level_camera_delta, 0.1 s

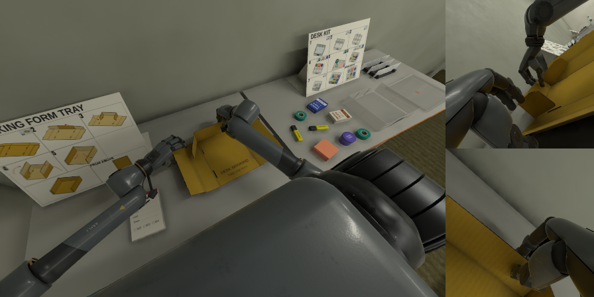R 0 575 495, -7 99 12, -51 -14 85, 0, tips 16 40 123, 24 54 124, 6 54 123, -13 54 120. L -173 557 329, 38 77 52, -47 64 -60, 54, tips 17 -11 124, 27 -81 125, 6 -81 125, -16 -82 121. Base. Head -28 58. Camera 618, 0 85 53, 100 0 0

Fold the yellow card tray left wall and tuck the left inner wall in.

R501512499499501499500t507536480i498480490m500491495r500495498 L511480506500500500497t500497500m500501499r500500500 B500500500
